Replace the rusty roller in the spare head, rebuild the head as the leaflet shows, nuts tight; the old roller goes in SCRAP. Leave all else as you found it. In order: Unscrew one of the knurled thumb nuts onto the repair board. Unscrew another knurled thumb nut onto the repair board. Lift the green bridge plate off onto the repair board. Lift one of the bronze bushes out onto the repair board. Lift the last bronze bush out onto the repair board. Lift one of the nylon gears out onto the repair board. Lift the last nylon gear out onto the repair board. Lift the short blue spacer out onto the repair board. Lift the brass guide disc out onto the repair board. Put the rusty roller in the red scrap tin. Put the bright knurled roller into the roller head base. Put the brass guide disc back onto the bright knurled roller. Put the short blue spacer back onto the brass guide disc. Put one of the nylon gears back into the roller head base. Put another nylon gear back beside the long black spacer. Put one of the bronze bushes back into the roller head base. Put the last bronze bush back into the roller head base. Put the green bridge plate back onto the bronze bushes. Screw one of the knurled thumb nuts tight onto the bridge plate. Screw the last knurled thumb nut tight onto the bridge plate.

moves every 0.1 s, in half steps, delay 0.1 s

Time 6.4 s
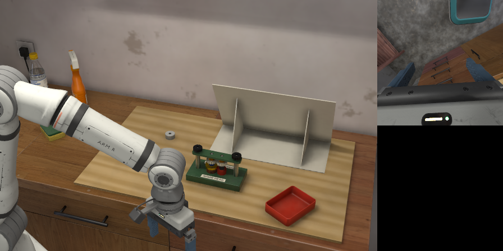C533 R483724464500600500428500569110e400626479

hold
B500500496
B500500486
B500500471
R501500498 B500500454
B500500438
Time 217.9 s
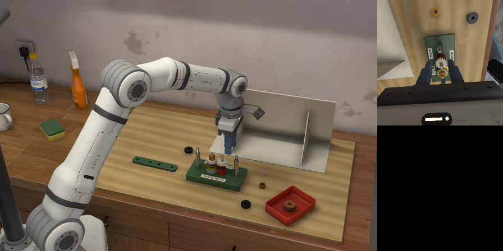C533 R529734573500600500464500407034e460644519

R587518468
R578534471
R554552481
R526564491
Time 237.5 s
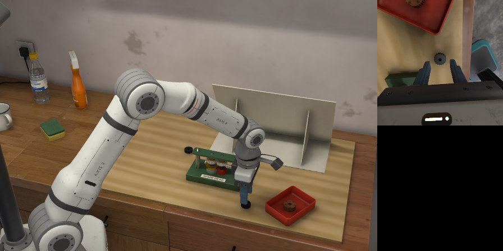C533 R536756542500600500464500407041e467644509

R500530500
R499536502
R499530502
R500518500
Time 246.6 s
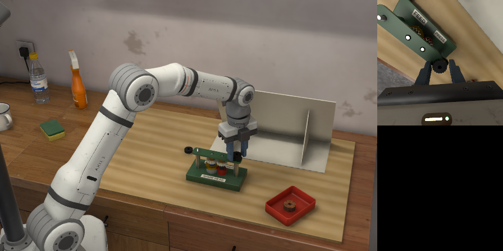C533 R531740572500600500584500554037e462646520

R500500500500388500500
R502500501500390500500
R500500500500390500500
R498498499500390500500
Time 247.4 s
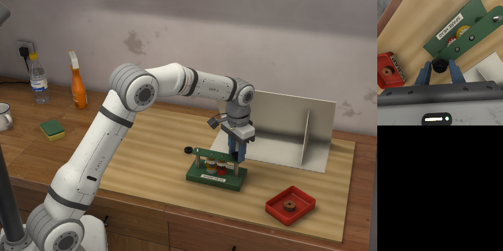C533 R531740572500600500437500578037e462646520

R500498500500390500500
R500498500501390498500
R500500500501390498500
R498500499500390500500
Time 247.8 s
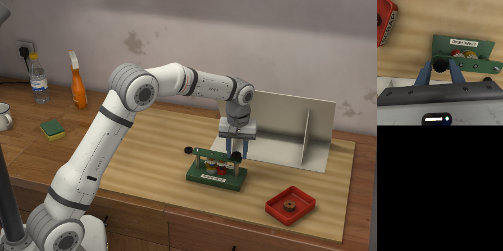C533 R531740572500600500400500506037e462646520

R500500500500390500500
R500498500500390500500
R501498498500388500500
R500498500500388500500
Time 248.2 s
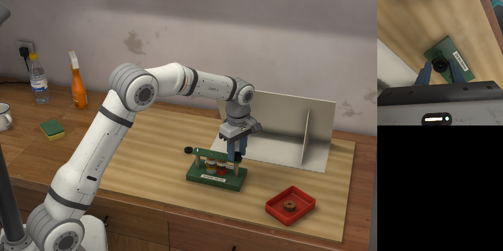C533 R531740572500600500429500430037e462646520

R500500500500390500500
R498500499500392500500
R498500499502400501500
R500498500502414501500
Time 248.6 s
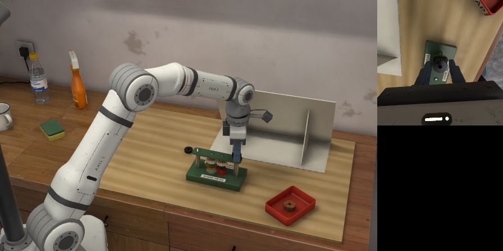C533 R531740572500600500503500400037e462646520

R500498500501448498500
hold
R500500500500498500500
R500500500500500500487
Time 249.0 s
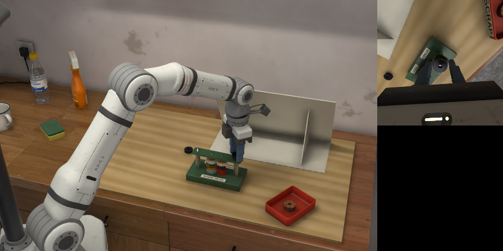C533 R531740572500600500535500406037e462646520

R500500500
hold
hold
hold
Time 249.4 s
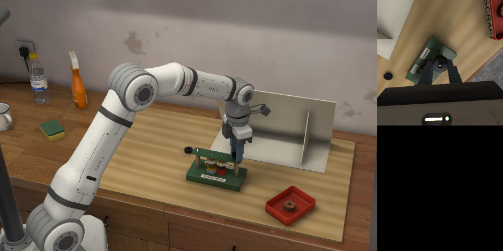C533 R531740572500600500535500406028e462646520

hold
R500500500500500500494
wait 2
R500500500500538500500
R500500500500576500500
R500500500500596500500
R500500500500604500500
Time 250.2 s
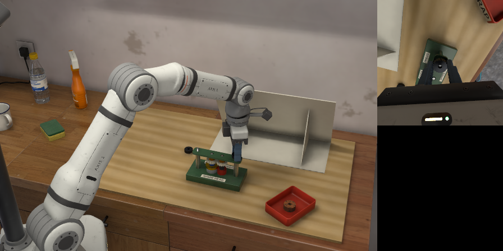C533 R531740572500600500498500400028e462646520

R500500500500610500500
R500500500499610502500
R500500500499610502500
R500500500500610500500
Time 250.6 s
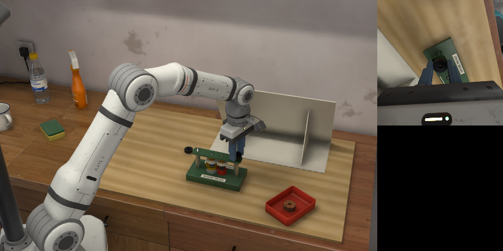C533 R531740572500600500425500433028e462646520

R500500500500612500500
R500500500500612500500
R500500500500610500500
R500500500499610502500
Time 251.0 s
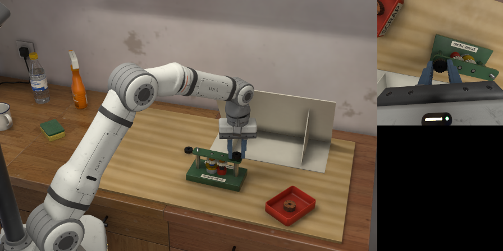C533 R531740572500600500401500511028e462646520

R500500500499610502500
R500500500500610500500
R500500500500612500500
R500500500500612500500
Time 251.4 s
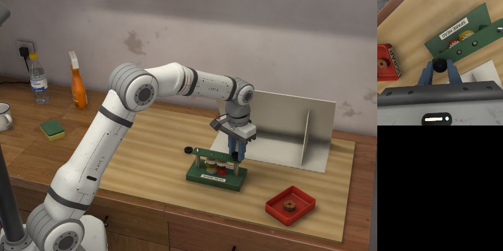C533 R531740572500600500442500581028e462646520

R500500500500610500500
R500500500500610500500
R500500500500610500500
R500500500500610500500
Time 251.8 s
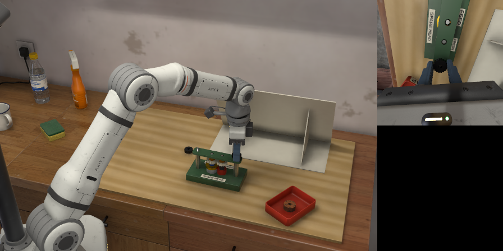C533 R531740572500600500521500598028e462646520

R500500500500612500500
R500500500500612500500
R500500500500610500500
R500500500500610500500
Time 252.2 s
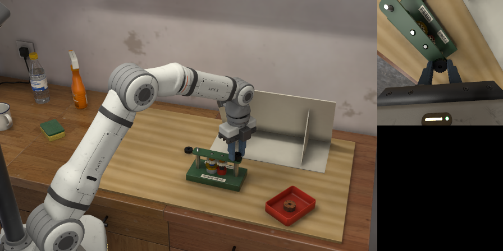C533 R531740572500600500587500549028e462646520

R500500500500610500500
R500500500500610500500
R500500500500602500500
R500500500500586500510
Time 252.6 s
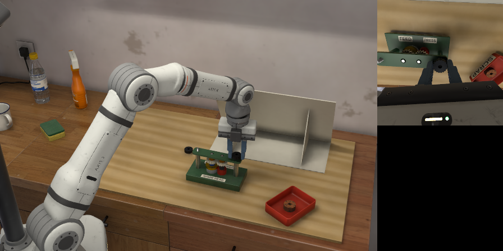C533 R531740572500600500595500470028e462646520

R500500500500552500509
hold
hold
hold
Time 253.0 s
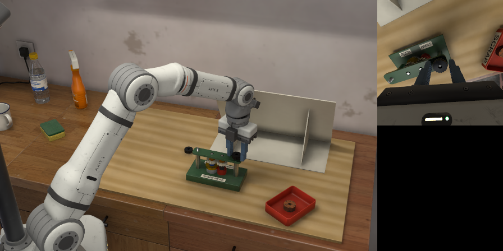C533 R531740572500600500581500441037e462646520

hold
R500500500500464500500
R500500500500424500500
R500498500502402501500
R500498500502394501500
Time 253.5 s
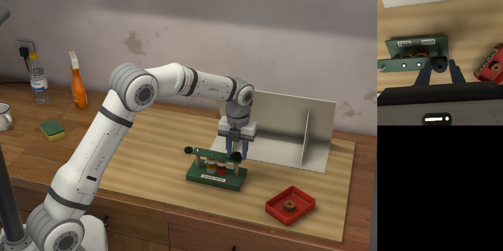C533 R531740572500600500597500475037e462646520

R500500500500392500500
R500500500500390500500
R500500500500388500500
R499500498501390498500
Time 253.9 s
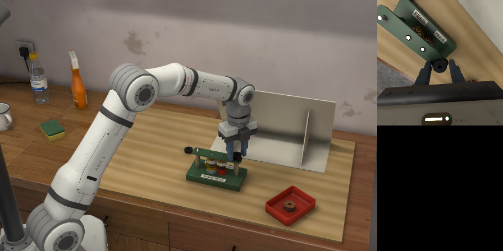C533 R531740572500600500584500554037e462646520

R498500499501390498500
R500498500500390500500
R500498500500390500500
R500500500500388500500
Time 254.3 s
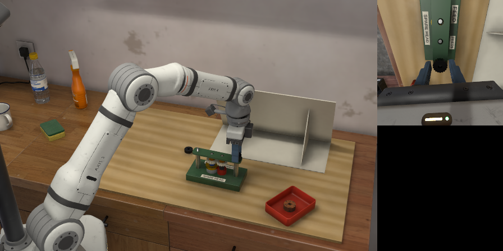C533 R531740572500600500516500599037e462646520

R500500500500388500500
R500500500500390500500
R500500500500390500500
R498500499500390500500
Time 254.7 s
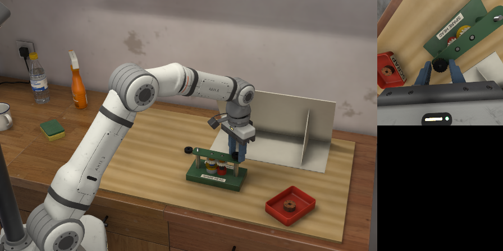C533 R531740572500600500437500578037e462646520

R498500499500390500500
R500500500501390498500
R500498500501388498500
R500498500500388500500
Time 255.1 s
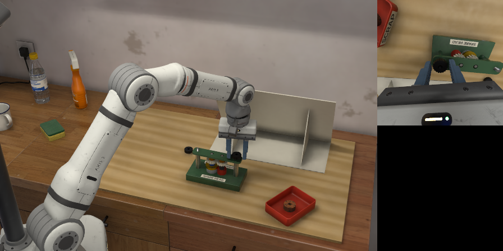C533 R531740572500600500400500495037e462646520

R500500500500390500500
R500500500500390500500
R500500500500390500500
R500500500500390500500
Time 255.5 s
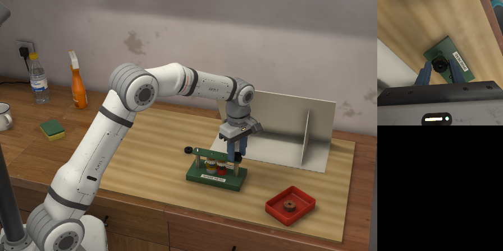C533 R531740572500600500429500429037e462646520

R500500500500390500500
R498498499502390499500
R498500499502398499500
R500500500500414500500
